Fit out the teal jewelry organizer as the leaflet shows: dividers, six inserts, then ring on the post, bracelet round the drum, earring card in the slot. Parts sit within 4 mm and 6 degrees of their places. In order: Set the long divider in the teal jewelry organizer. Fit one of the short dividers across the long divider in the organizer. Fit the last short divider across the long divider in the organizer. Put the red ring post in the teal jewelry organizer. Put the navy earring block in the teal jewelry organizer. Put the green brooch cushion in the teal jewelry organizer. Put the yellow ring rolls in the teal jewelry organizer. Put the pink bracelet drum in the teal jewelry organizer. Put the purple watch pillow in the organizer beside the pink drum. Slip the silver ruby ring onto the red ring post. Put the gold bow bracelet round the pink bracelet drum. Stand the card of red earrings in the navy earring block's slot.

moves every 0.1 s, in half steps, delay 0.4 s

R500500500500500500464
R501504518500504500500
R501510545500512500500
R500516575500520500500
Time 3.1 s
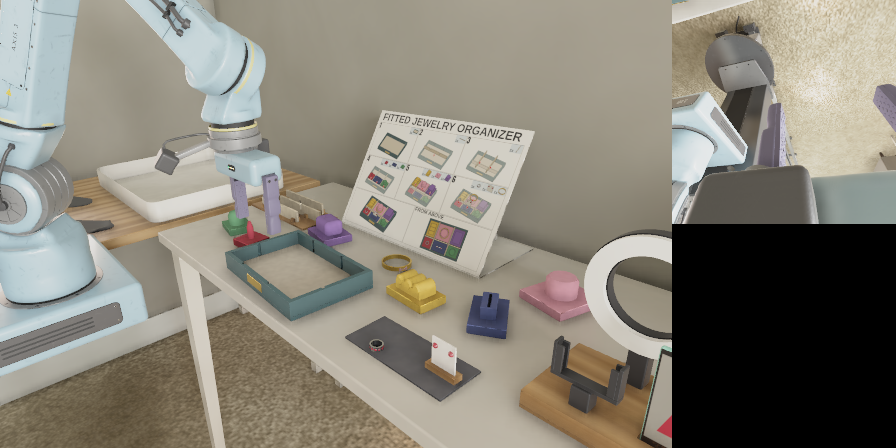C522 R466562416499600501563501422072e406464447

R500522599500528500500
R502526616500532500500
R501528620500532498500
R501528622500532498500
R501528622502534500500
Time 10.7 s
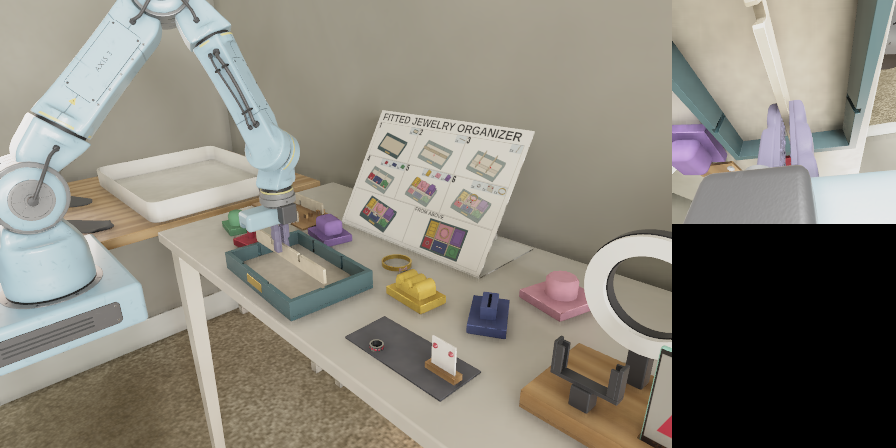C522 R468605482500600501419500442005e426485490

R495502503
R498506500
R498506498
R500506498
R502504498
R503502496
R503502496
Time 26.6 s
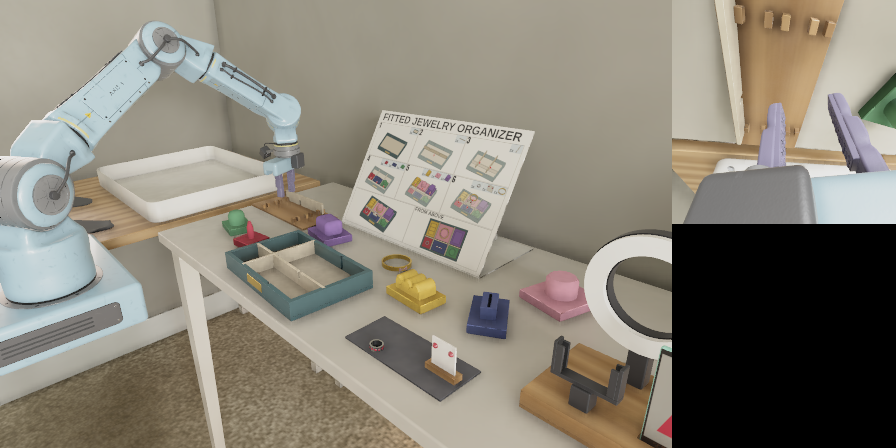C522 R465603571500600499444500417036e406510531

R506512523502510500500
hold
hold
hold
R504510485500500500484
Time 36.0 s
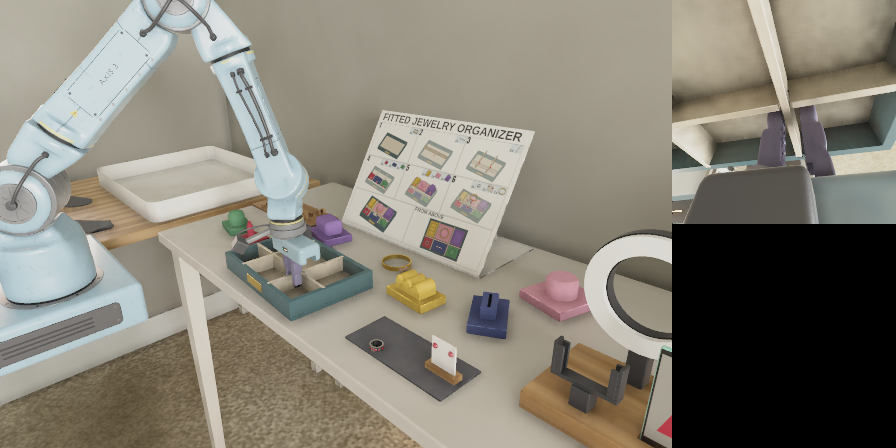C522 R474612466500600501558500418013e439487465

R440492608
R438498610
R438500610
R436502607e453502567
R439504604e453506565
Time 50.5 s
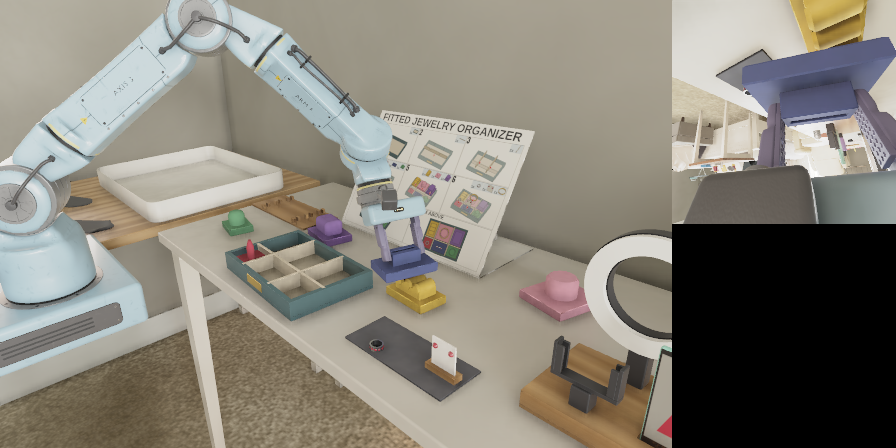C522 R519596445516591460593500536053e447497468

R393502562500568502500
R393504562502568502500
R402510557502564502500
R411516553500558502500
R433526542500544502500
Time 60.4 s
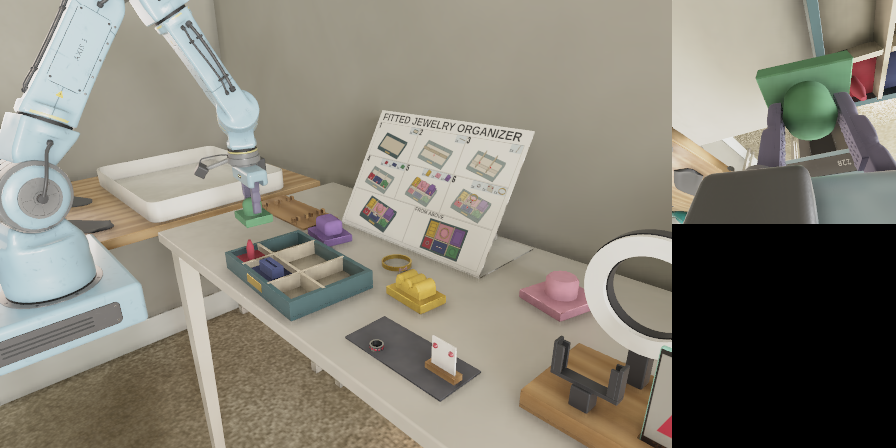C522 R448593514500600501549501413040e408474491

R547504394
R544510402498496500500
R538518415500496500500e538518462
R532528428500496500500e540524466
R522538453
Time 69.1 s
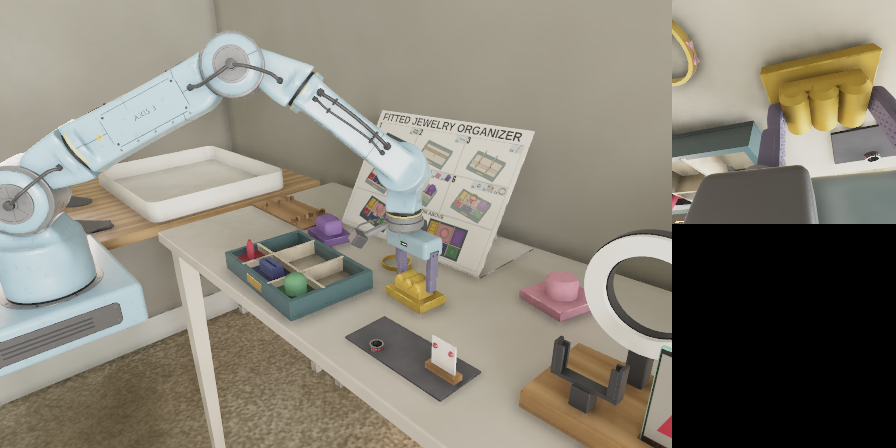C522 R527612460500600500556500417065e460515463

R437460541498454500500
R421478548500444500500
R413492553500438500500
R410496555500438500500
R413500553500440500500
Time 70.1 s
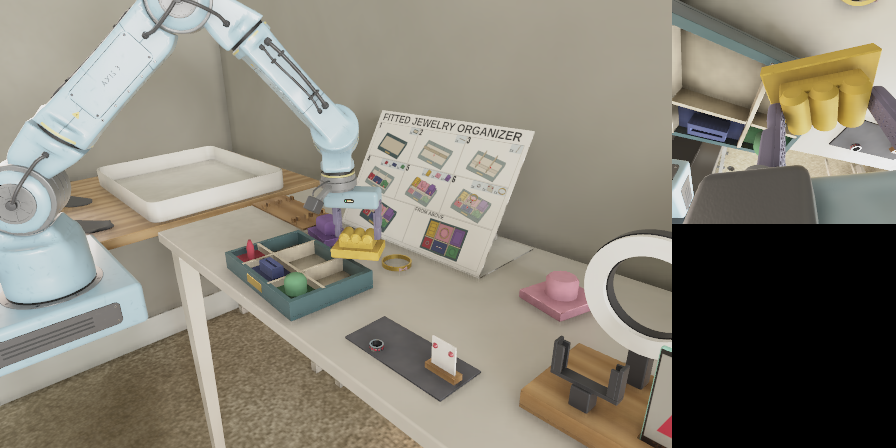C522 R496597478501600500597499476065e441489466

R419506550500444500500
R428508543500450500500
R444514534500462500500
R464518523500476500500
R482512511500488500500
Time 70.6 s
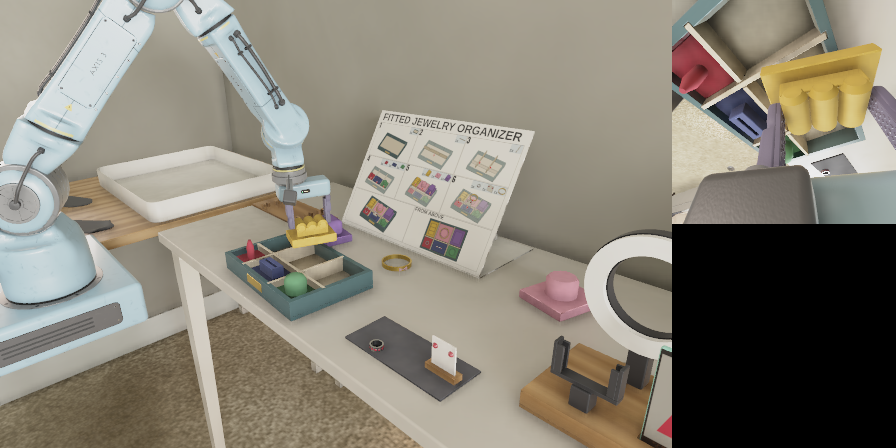C522 R472597492500600500594500535065e430480470

R495504503
hold
hold
hold
R498502498502500502500
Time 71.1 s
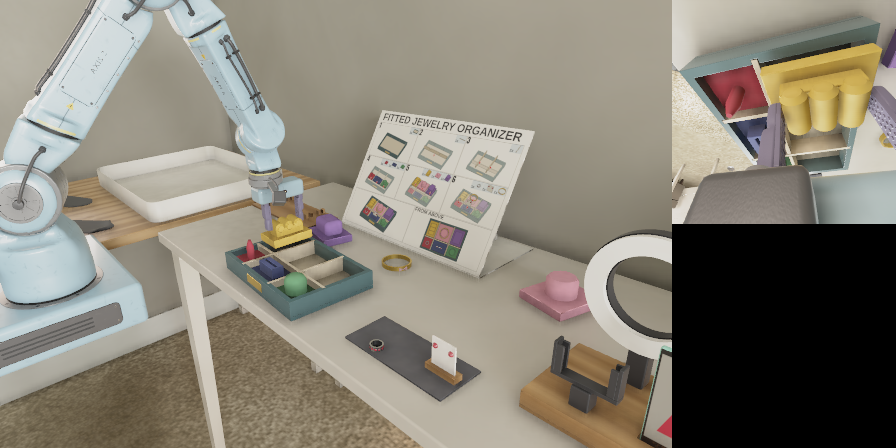C522 R461601499501600500581499558065e427479474

R499504496
R499506496502500502500
R498510500
R500512500
R500512500
R500510500
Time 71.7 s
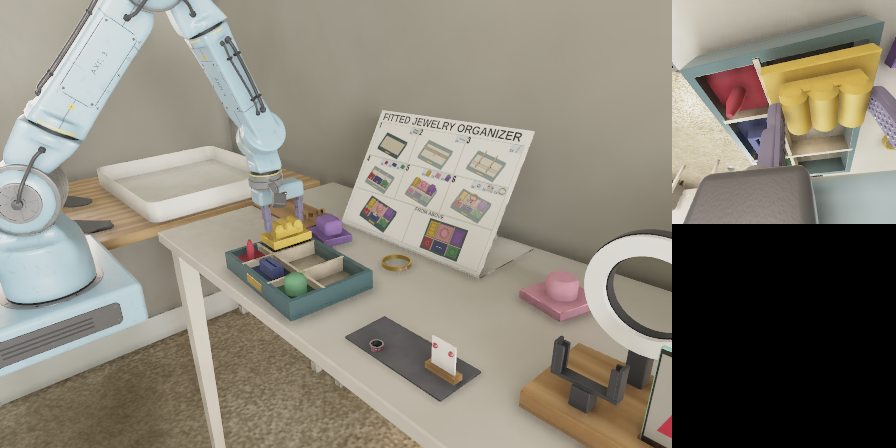C522 R461601498500600501582500558065e428480473

R500510500
R500512500
R500512500
R500510500
R500510500
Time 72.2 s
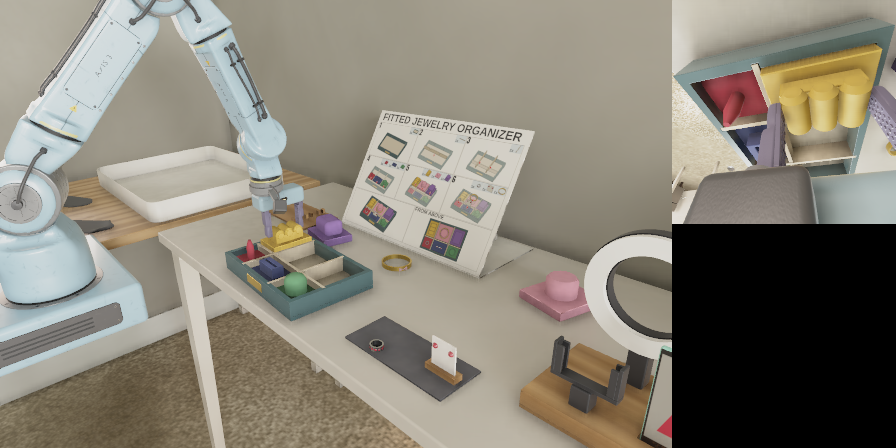C522 R461604498499600502582500558065e430481473

R500512500
R500512500
R500510500
R500510500
R500508500
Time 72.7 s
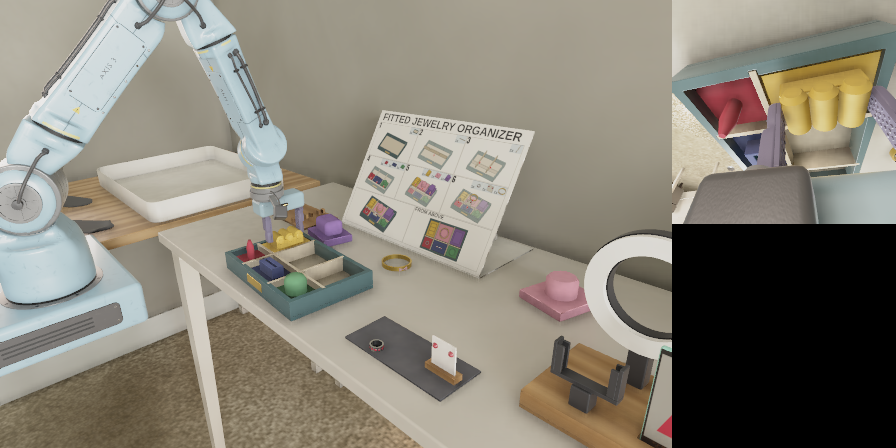C522 R461608498499600502582500558065e432483475

hold
hold
R500500500500500500500
hold
hold
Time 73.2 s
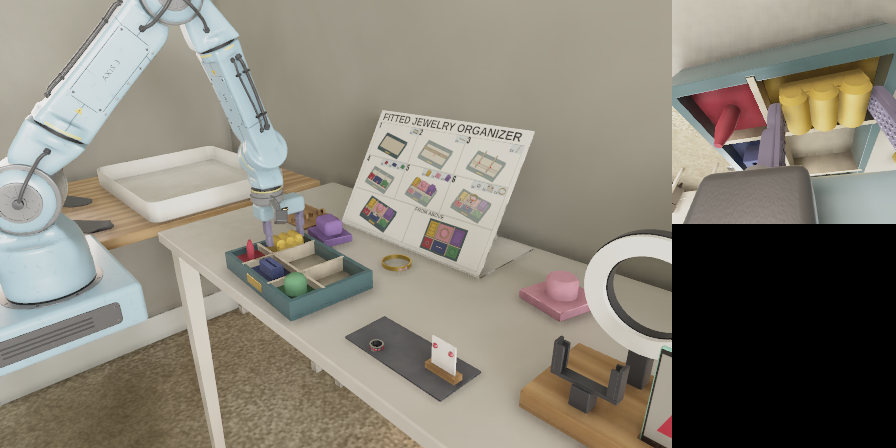C522 R461610498499600501582500558065e433485476

hold
R500500500500500500510
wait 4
R498502500
R498502498502500500500
hold
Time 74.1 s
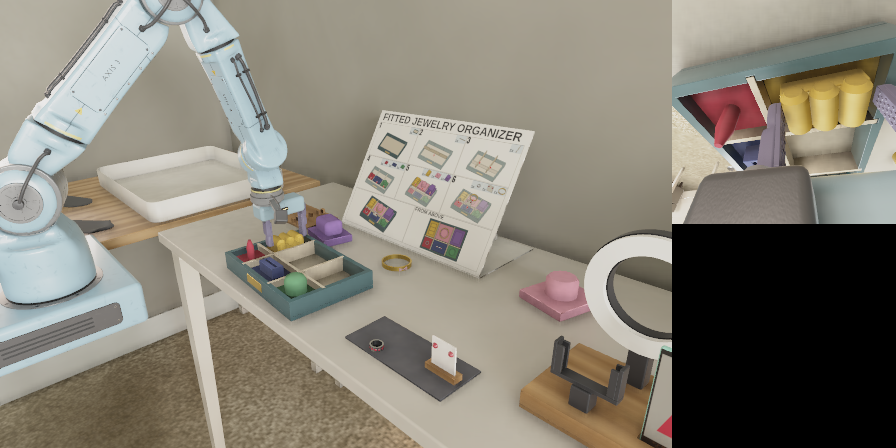C522 R461610498499600501582500558072e433485476

hold
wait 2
R500472500
R502440498
R511416494498498498500
R524408488494496497500
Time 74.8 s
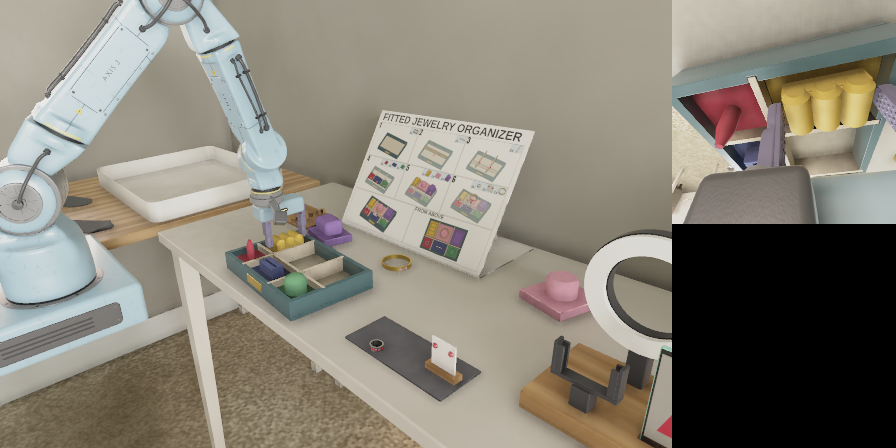C522 R460610498499600502582500558072e434485475

R549414473491492494500
R573428461487488490495
R595452450484484487500
R608474444480482485500
R617490440480480483500
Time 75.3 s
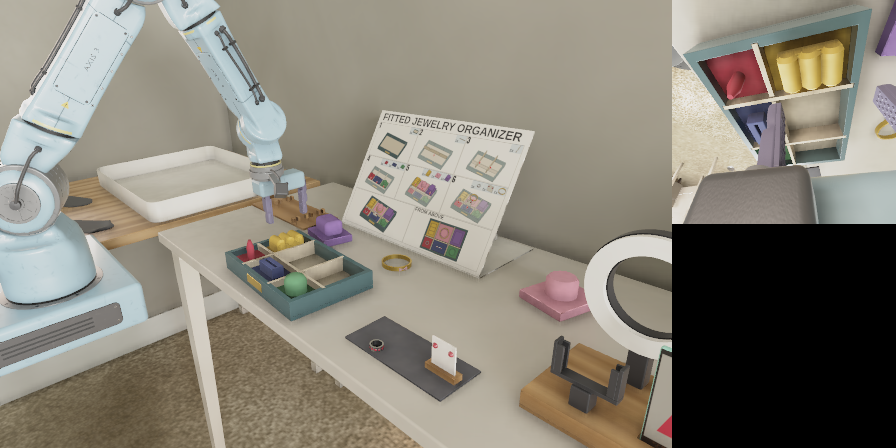C522 R463593497501600500581499559072e424476469

R619498440481478481500
R619500438481478481500
R617500442481480479500
R617498442483480477500
R619498442485478477500
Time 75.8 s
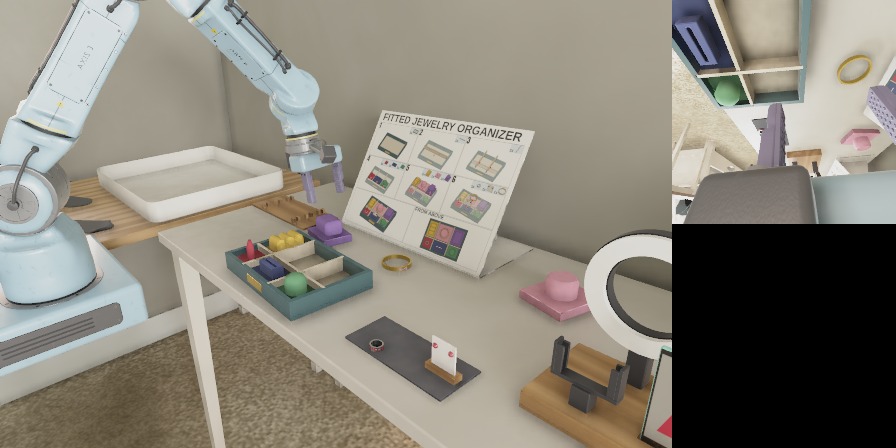C522 R489582484514598487571499571067e426477466

R621500440485478477500
R619500442485480477500
R618498444486480475500
R618498444488478474500
R618498446490478474500
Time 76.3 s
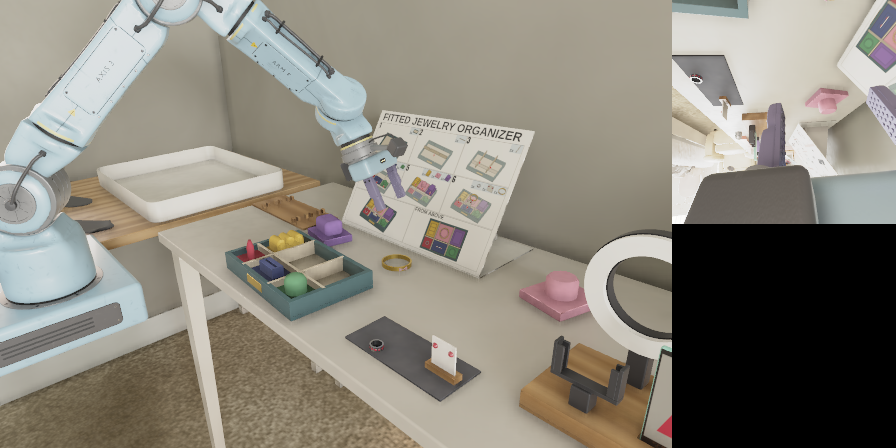C522 R522581467536590476555500583067e439487465

R620498444490478474500
R616498445490478474500
R609498450492480476500
R587498461495484481500
R559500473498488486500
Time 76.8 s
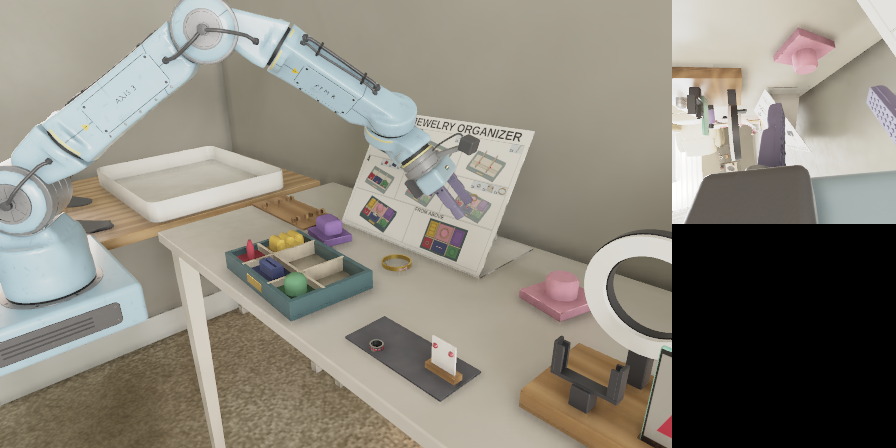C522 R554580452559577475538500592067e453502458

R532498487500492490500
hold
hold
hold
R500502502
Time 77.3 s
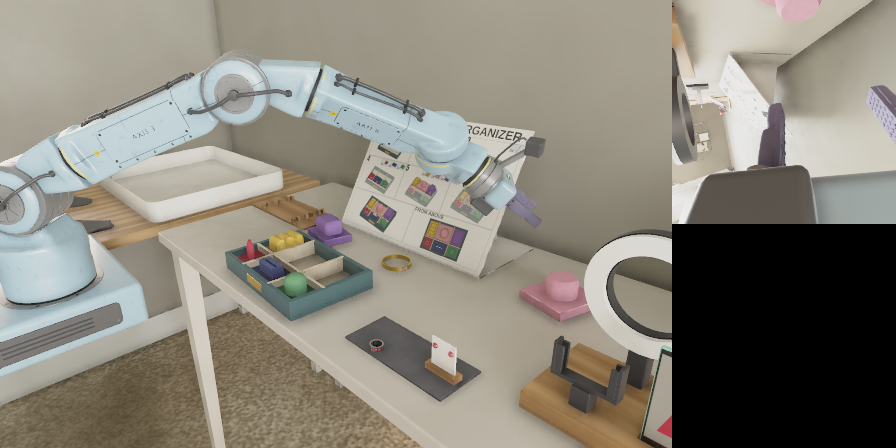C522 R579580441575564481524501597067e464522447

R499502506 B500500499
R501500508 B500500498
R500500512500498500500 B500500496
R501500520 B500500494
R500500524500498500500 B500500492
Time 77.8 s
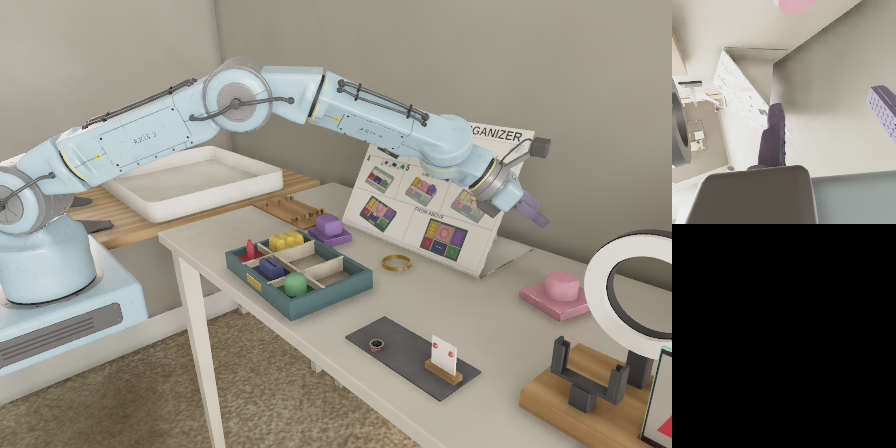C522 R581580440577561483522500598067e464523446

R500502528500496500500 B500500491
R500500532500496500500 B500500489
R501500538500494500500 B500500488
R501500544500494500500 B500500486
R501500546500494500500 B500500485
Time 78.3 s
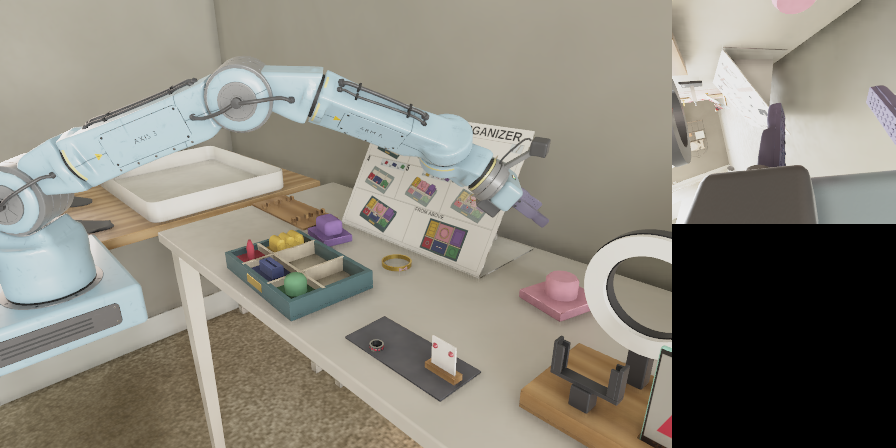C522 R581580440577561482523500597067e464523447

R501500550500494500500 B500500484
R499500554500494500500 B500500482
R499500558500492500500 B500500481
R500498560500492500500 B500500480
R499500562500492500500 B500500479
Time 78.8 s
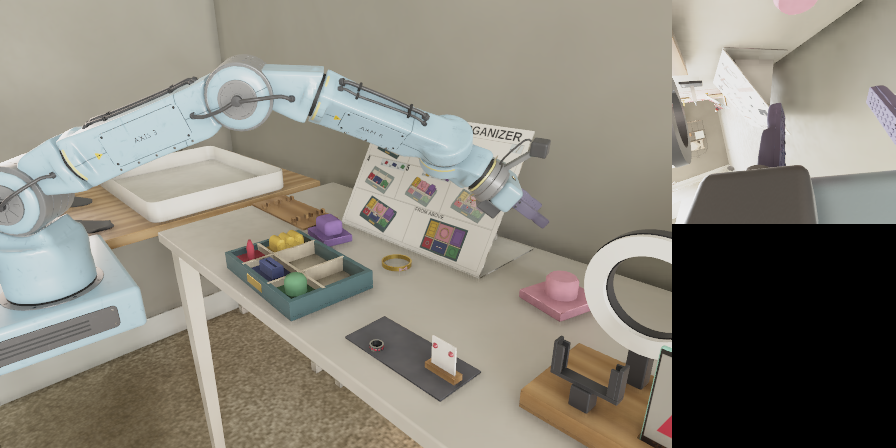C522 R581580440577561482522500597067e465523446

R500500568500492500500 B500500478
R501500568500492500500 B500500478
R500500570500490500500 B500500477
R499500572500490500500 B500500476
R501498572500490500500 B500500476
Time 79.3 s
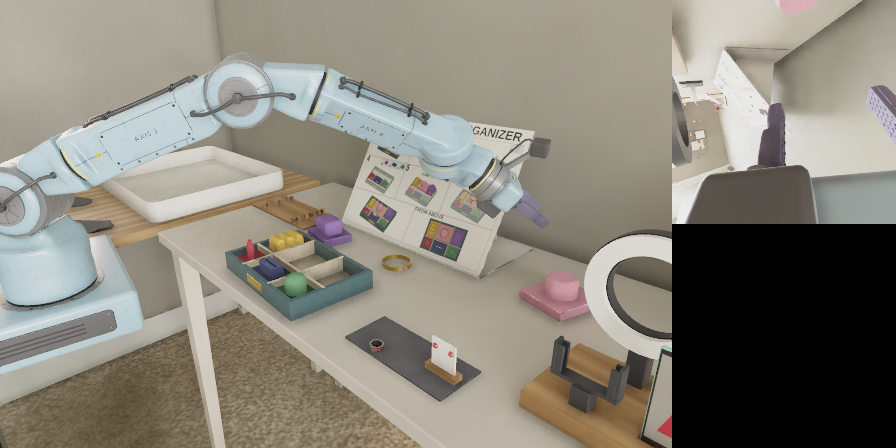C522 R581580440577561482523500597067e465522446

R500500574500490500500 B500500476
R499500574500490500500 B500500476
R501500574500490500500 B500500476
R500502574500492500500 B500500476
R499502573500492500500 B500500476
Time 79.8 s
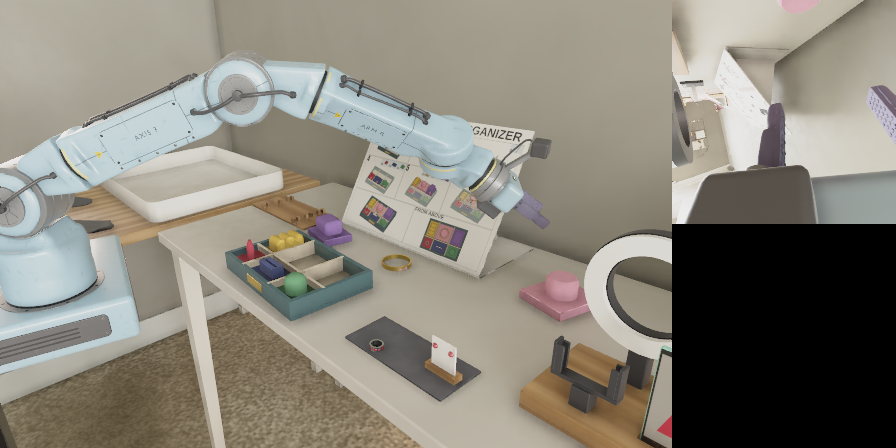C522 R581580439577561482523500597067e465521445

R500500571500490500500 B500500477
R501500567500490500500 B500500477
R500500567500492500500 B500500478
R499500566500492500500 B500500479
R500500564500492500500 B500500479
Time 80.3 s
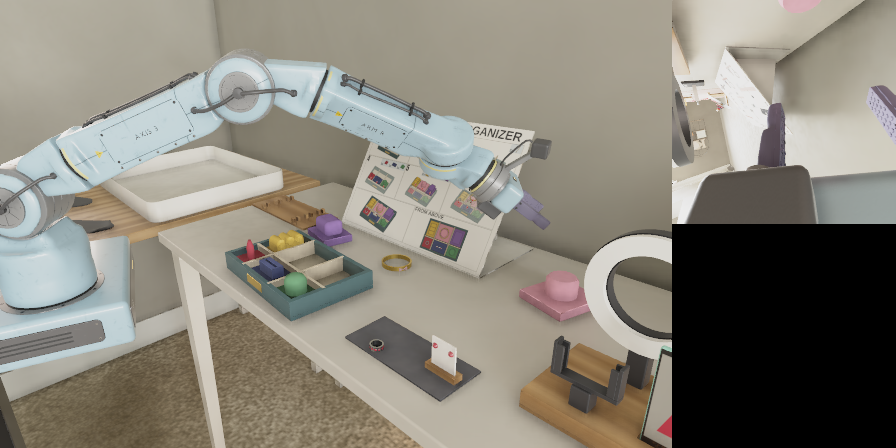C522 R581580439577561482523500597067e466520445

R501500557500492500500 B500500480
R502500555500492500500 B500500481
R501500551500494500500 B500500483
R500500550501494502500 B500500484
R501500546501494502500 B500500485
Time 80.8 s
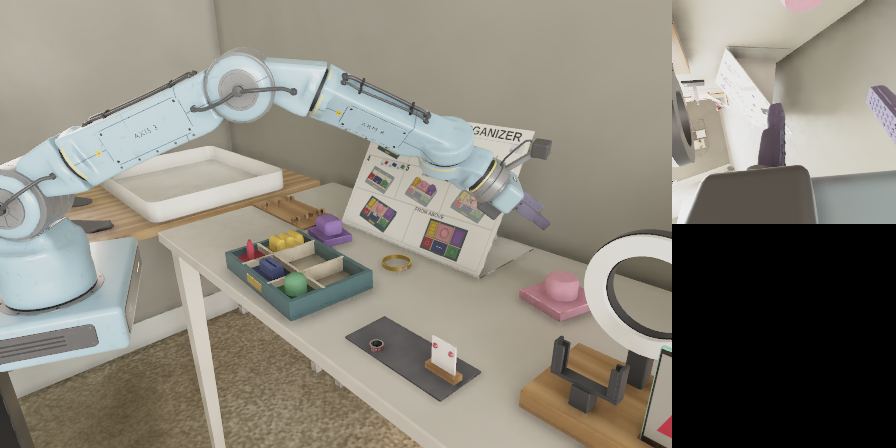C522 R581580438577561481523500597067e466520444

R501500537500496500500 B500500487
R501500535500496500500 B500500489
R501500534500496500500 B500500490
R500500525502496499500 B500500491
R501500521 B500500493
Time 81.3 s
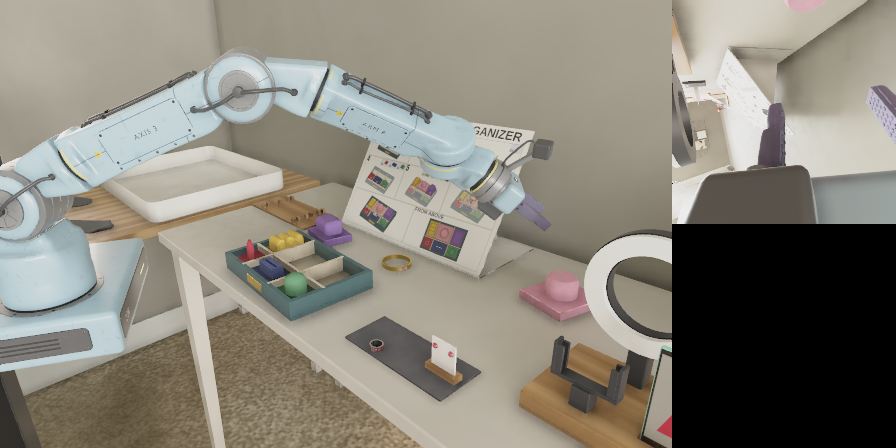C522 R581580437576562481523500597067e466520443

R501498515500498500500 B500500495
R500500511 B500500497
B500500498
hold
R500500500
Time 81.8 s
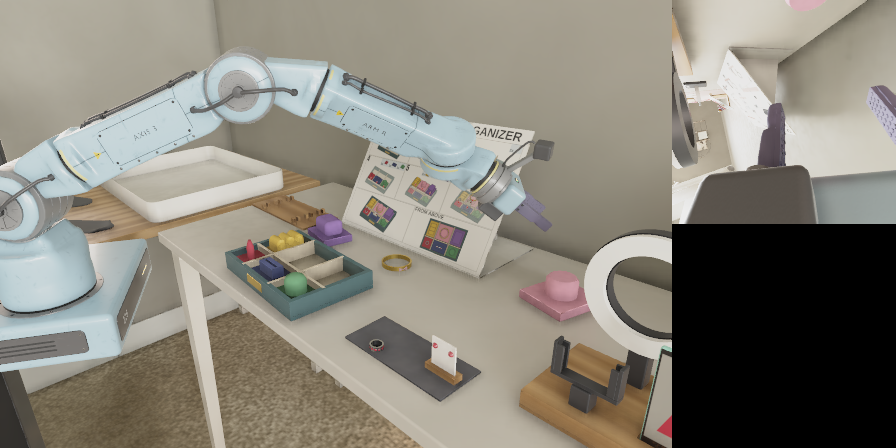C522 R581580437576562481524500597067e466520443

hold
hold
hold
R500502500
R500510500e500510500
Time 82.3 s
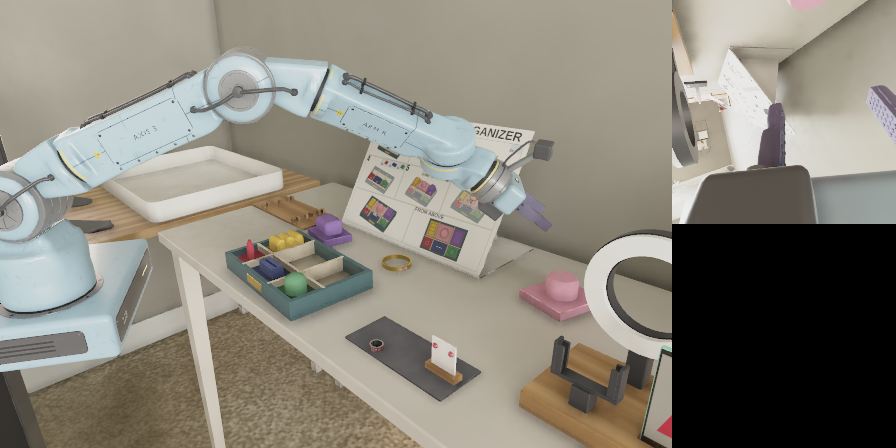C522 R581580437576562481524500597067e466519443

R500526500e500526500
R500542500e500540500
R500550500e501546502
R500550500e501546502
R500546500e501544502
R500542500e500542500
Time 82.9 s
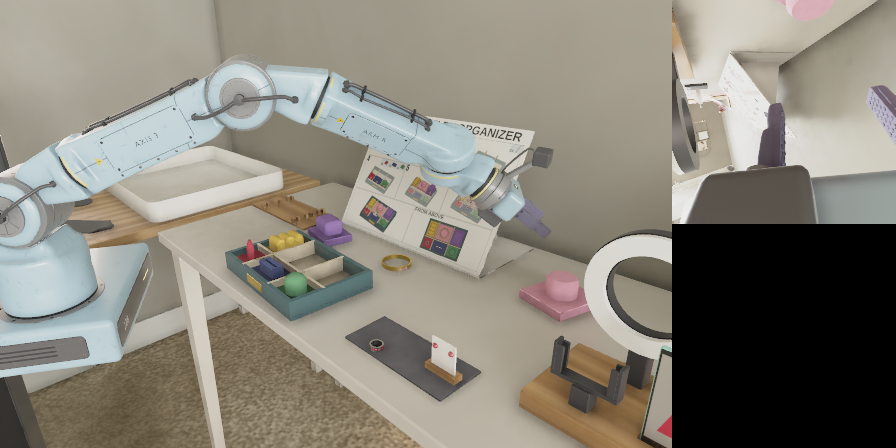C522 R581584437576562481524500597067e466522443

R500542500e500542500
R500538500e499540498
R500524500e497532497
hold
hold
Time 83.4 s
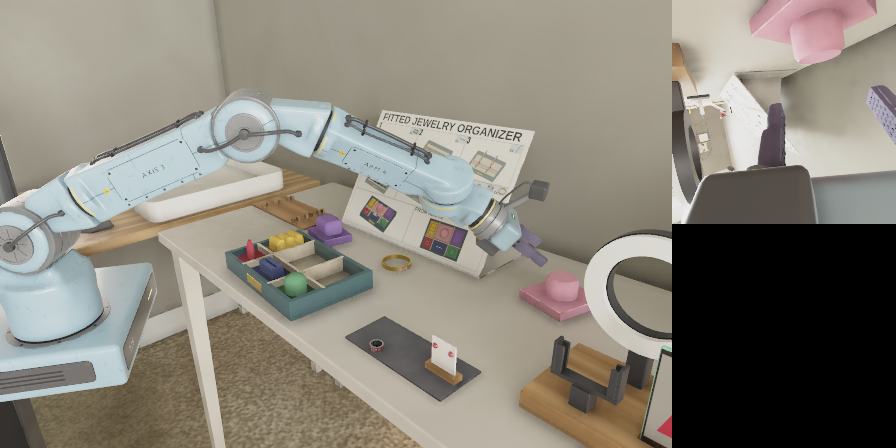C522 R581597437576562481524500597067e466534443

hold
hold
hold
R513514506501498502500
R526526512501496502500
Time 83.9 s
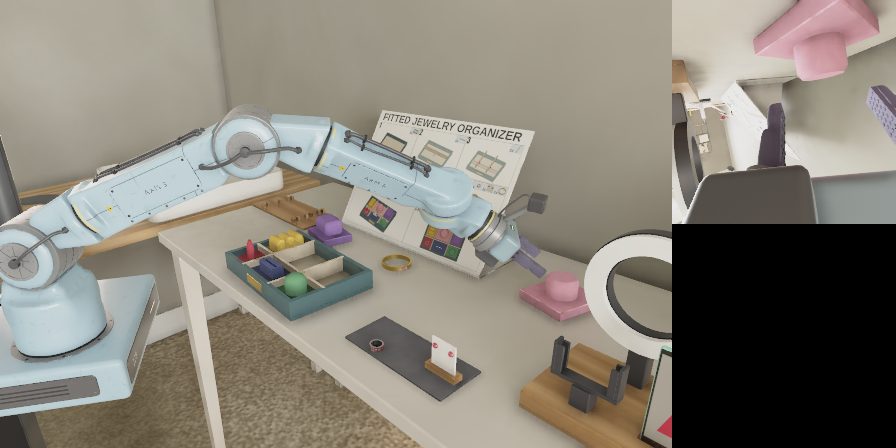C522 R581601437576562481524500597067e466541443

R530532506
R527524503
R526522497
R526522497
R525520497
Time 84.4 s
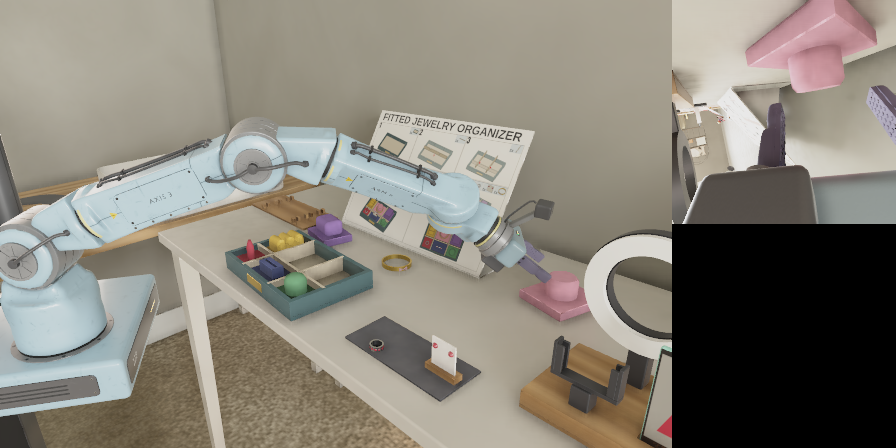C522 R584604438576563482523500597067e468546442

R518514497
R508508499
hold
hold
R502500499
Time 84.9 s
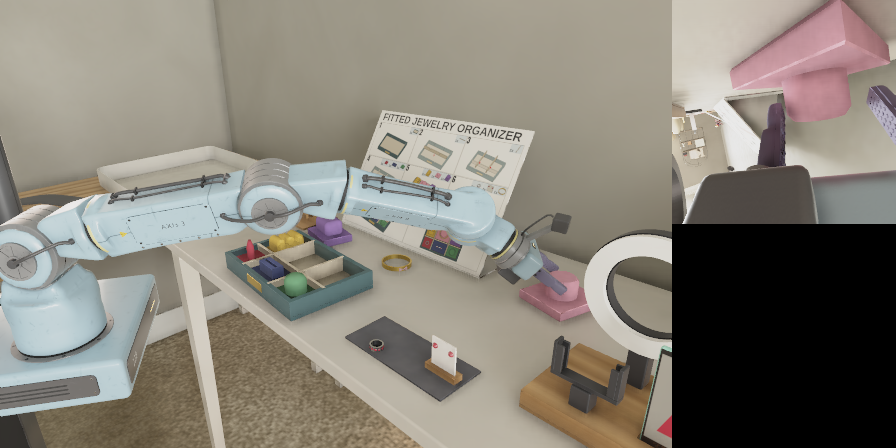C522 R592610438576563483522500597067e472563441

hold
R500500500500500500460
R500500500500500500460
R500500500500500500460
R500502500500500500460
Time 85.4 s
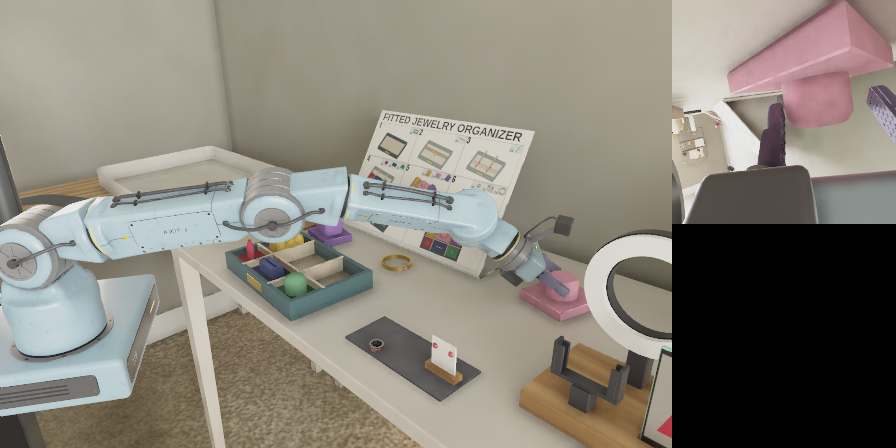C522 R593611438576563483522500598067e473567441

R500500500498500501490
R500502500498500501490
R500502500500500500490
hold
hold
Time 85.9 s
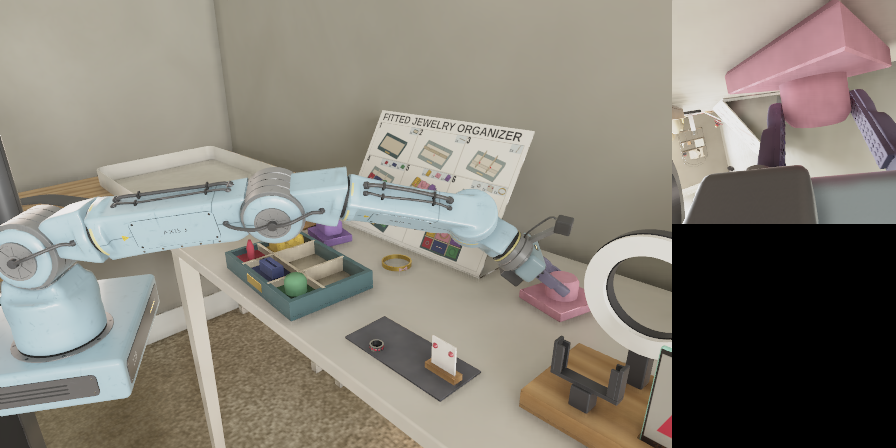C522 R593611438576563483522500598052e473567441

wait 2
R496472501
R491446503500502500500
R476440511500508500500
R462460518501514502500
R452466520500516500500
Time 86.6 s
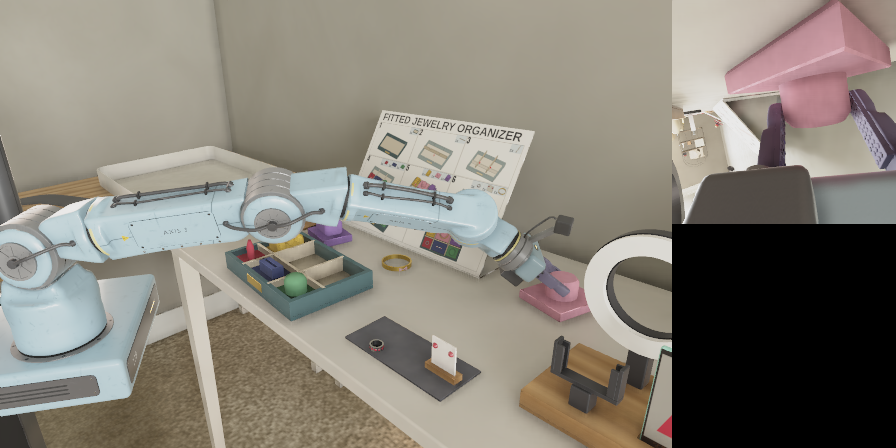C522 R592611438576563483522500598052e473567442

R442472522500520500500
R426482530501526502500
R411490537501530502500
R398494542500536500500
R385498547500542500500
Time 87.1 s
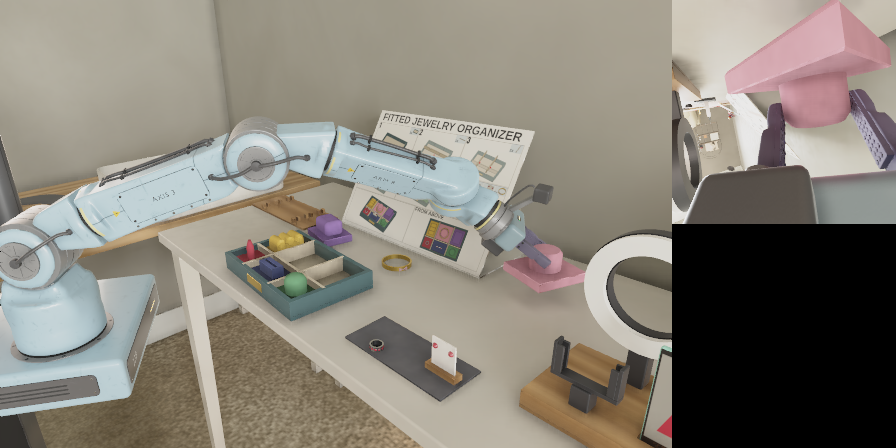C522 R585599441574562476530500595052e468546446

R380498549500542500500
R379502547500542500500
R378502552498542501500
R377502554498542501500
R377502553500542500500
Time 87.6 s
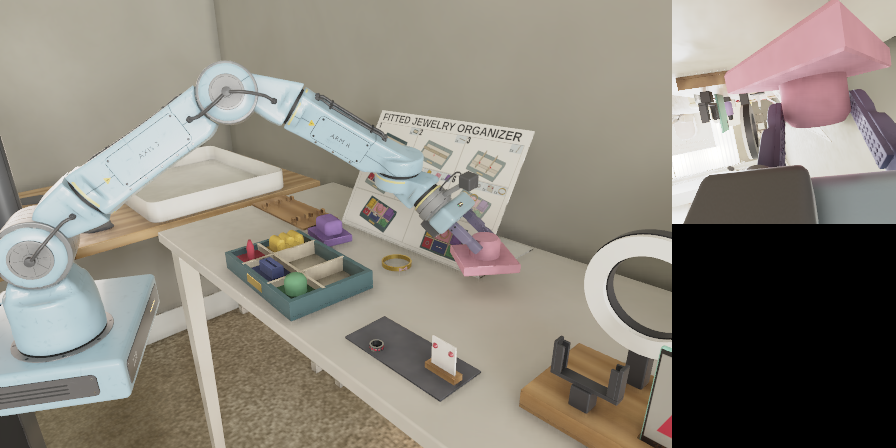C522 R556596452562563453561499579052e454526469

R377502553501542502500
R375502555499544503500
R377502554498542501500
R377502554500542500500
R381502553501540502500
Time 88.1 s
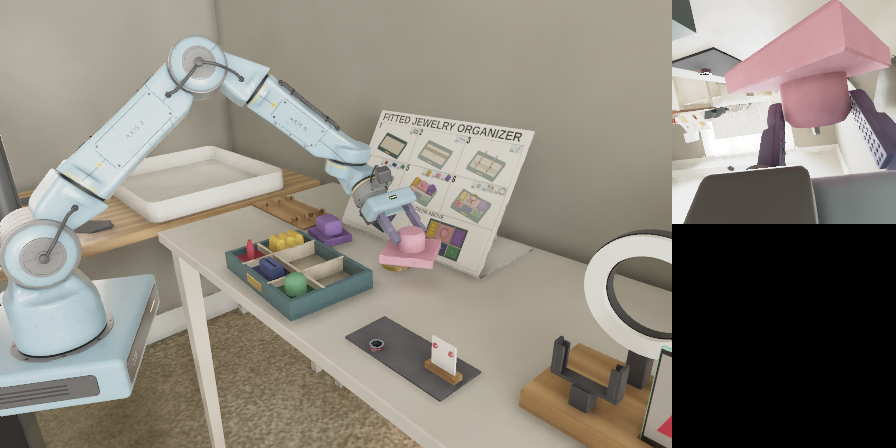C522 R522595464540562433586499551052e438516487

R389506552501538502500
R400510548499534503500
R424518537499526503500
R446524527501518502500
R471518515501510502500
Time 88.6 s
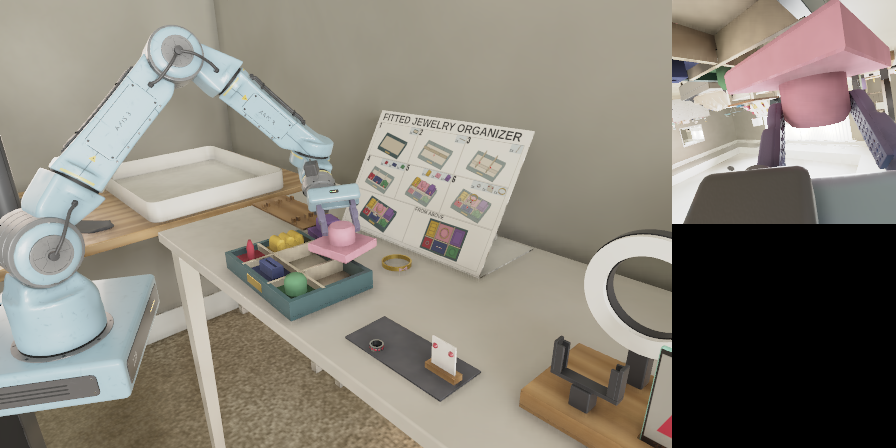C522 R489595478513562423599498515052e424512497

R489506506
hold
R501500502500500500500
hold
R500504500
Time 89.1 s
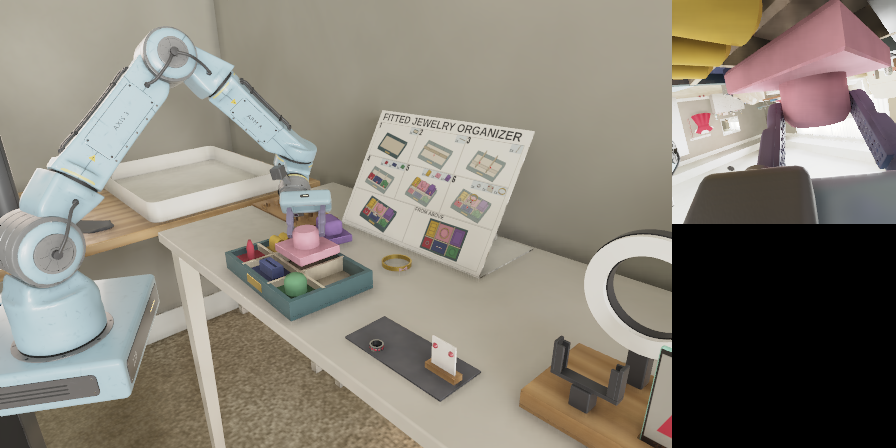C522 R474599484498562421600499497052e419512502

R500506500503500501500
R502508499
R502510499
R500512500
R500510500
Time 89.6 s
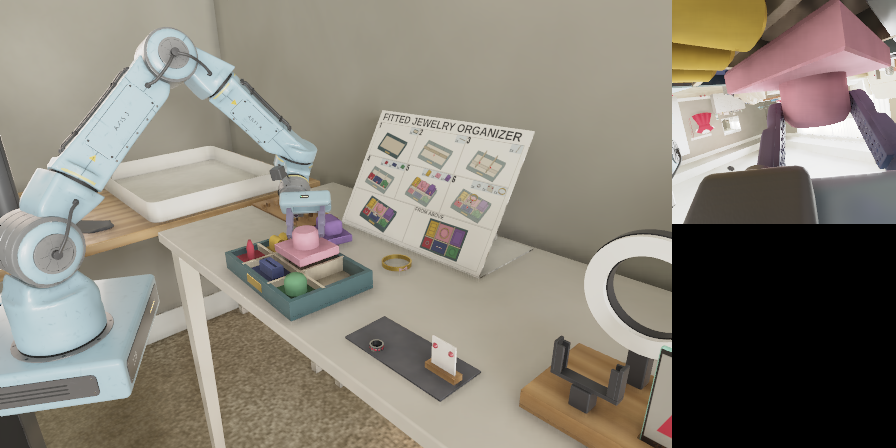C522 R473600484498562421600500497052e420512502

R500510500
R500512500
R500512500
R500510500
R500510500
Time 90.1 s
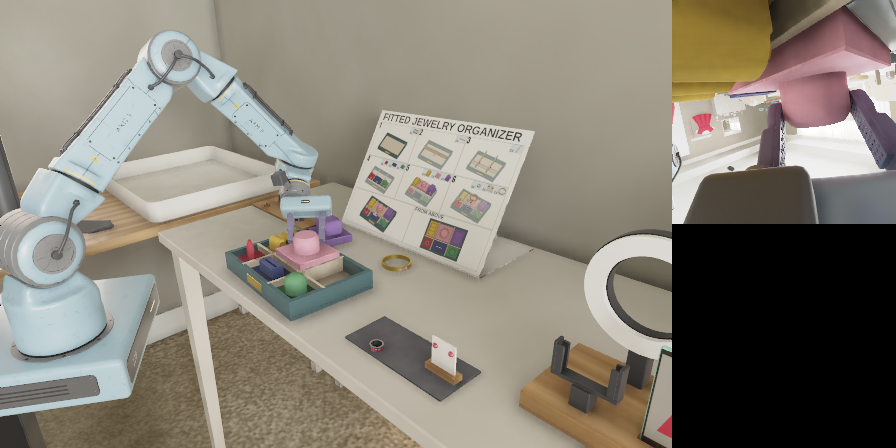C522 R474603484497562422600500497052e421514502

R500512500
R500512500
R500512500
R498510501
R498510501
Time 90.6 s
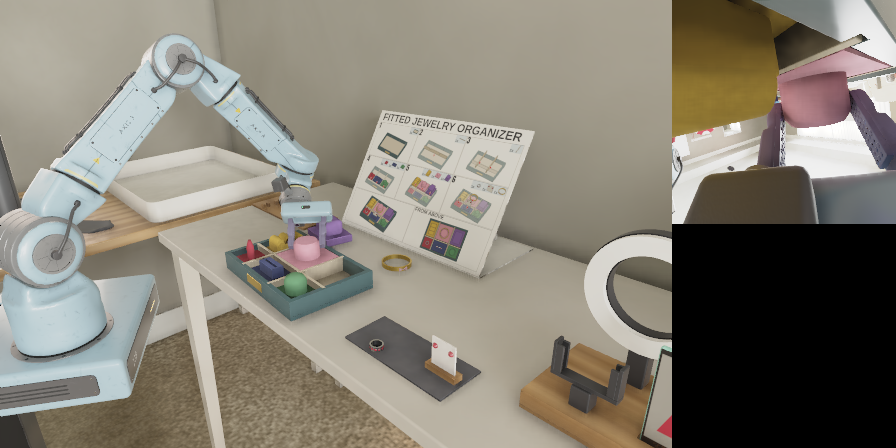C522 R474606484497562422600500497052e422515503

hold
hold
R500500500500500500500
hold
hold
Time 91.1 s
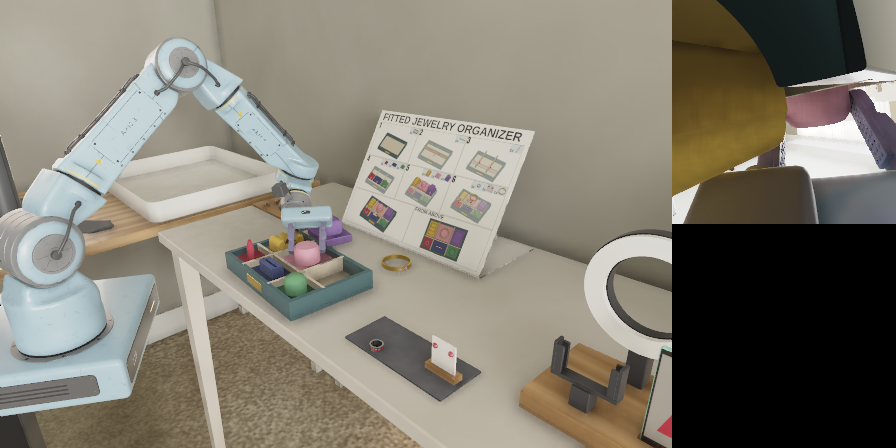C522 R474608484497562422600500497052e423517504

hold
R500500500500500500510
R500500500500500500506
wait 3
R500502500
R498502501
R498502501502500499500
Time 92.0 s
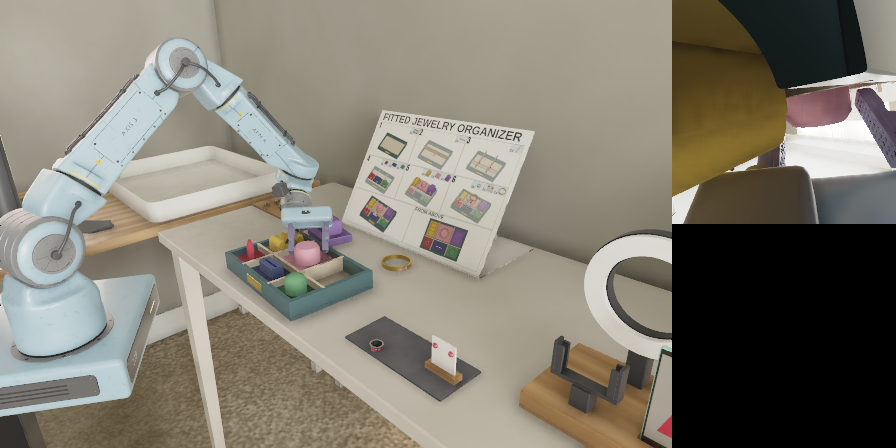C522 R474608484497562422600500497058e423517504

hold
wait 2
R500474500
R502452506502498499500
R513454529522488500500
R525470557541478502500
